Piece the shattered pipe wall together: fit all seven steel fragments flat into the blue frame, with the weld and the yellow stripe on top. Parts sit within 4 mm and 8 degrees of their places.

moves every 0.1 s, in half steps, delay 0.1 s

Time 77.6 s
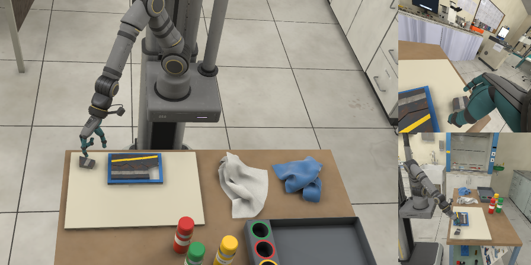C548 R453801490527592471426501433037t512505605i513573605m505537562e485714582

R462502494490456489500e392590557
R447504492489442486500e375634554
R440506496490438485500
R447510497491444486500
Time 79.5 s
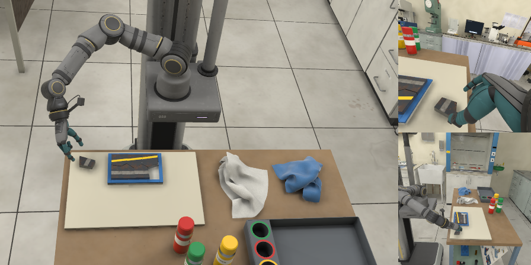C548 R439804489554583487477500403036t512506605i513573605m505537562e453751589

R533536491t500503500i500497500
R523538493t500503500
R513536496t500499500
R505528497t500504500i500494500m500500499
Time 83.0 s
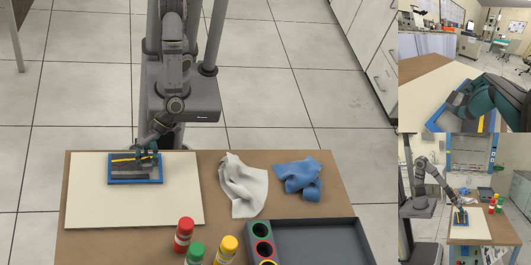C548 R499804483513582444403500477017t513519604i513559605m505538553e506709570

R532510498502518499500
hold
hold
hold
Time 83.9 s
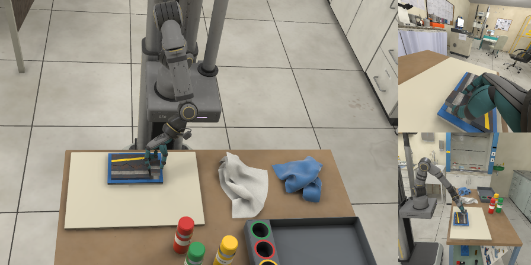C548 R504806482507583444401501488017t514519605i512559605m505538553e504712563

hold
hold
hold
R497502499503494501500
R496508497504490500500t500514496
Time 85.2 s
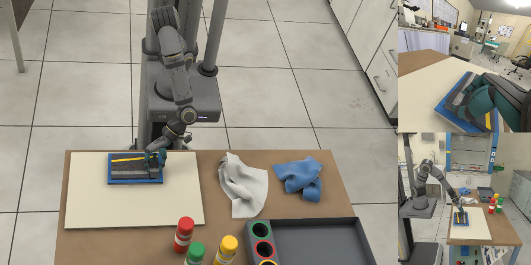C548 R504810483505584446402495483017t514519604i512559606m505538553e501715557

R506506499497500521500
hold
R500502500501500502500
hold
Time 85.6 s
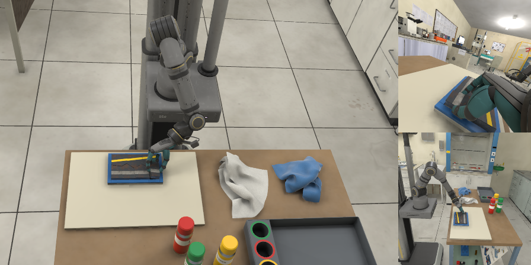C548 R505811483489582444404476483016t514519604i512559606m505538553e502718550

hold
R500502500499500498500t500512498i502487497e492504497
R500502500496498497500t499509499i501490498
Rt499507499i501492498
Rt499505499i501494498m500500501
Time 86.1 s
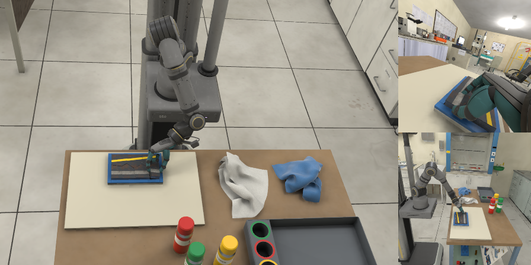C548 R505811483489582444404476483017t514519604i512559606m505538553e501719550

R499502498500500500500t499504499i501495499m500499502
Rt499503499m500499503
Rt499502500i501495500m500499504
Rt499501500i500497500m500500502
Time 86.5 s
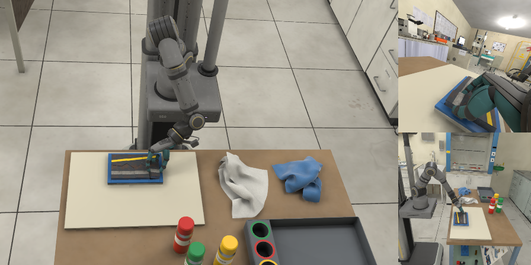C548 R505811483490581443404476483017t514519604i512560605m505537554e501719550

R499502498503502501500t500501500i500499500m500500499
R499500498t500499500i500500499
R499486498i500501500m500500498
R500464500498500501500t500497500i500503500
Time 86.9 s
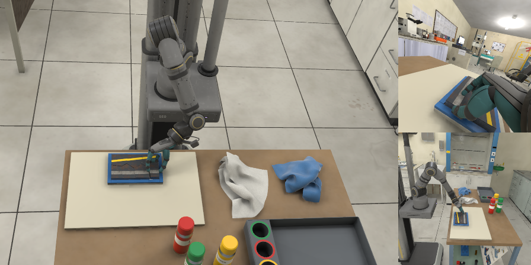C548 R505811483489582444404476484017t514519604i512561606m505537555e501719550

R500436509497498499500t500497500i500504500
R502416517t499491500i500508500m500500504
R503408525500500500500t499487500i500512500m500500505
R506412530t499483500i500516500m500500505
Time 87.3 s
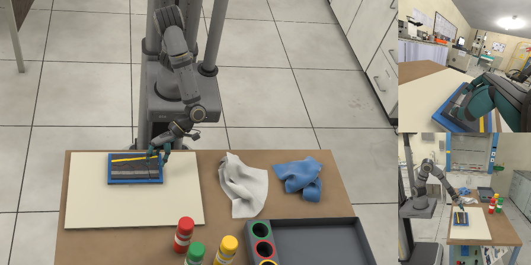C548 R505801484490581443404476483023t513515604i512565606m505537555e506712561

R506424530t500482500i501517499m500500504
R505438529t500484499i500515498m500500503
R504452522
R503466516i500504499
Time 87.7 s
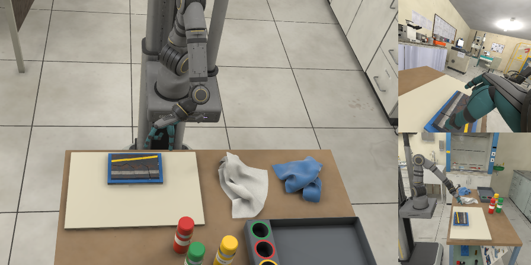C548 R506786490489581443404476483054t513494605i513585605m505537561e523707583

R501480506m500500501
R498492501
Rt500499500
hold
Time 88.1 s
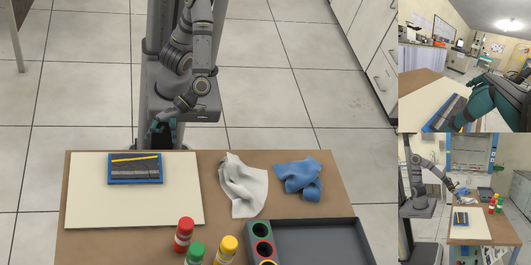C548 R506782492489581443404476483060t513490603i513589604m505537562e528708590

hold
hold
hold
hold
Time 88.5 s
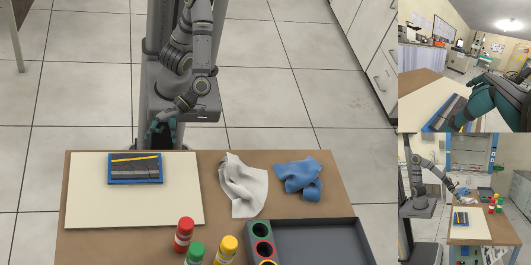C548 R506782492489581443404476484061t513489603i513589604m505537562e528708590

hold
hold
hold
hold
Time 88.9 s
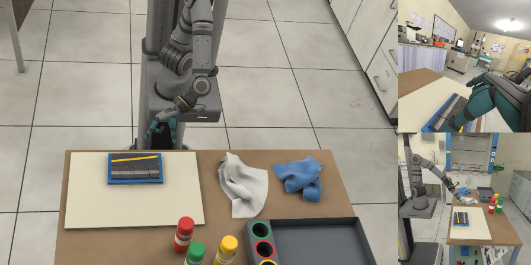C548 R506782492489581443404476484061t513489603i513589604m505537562e528708590

done
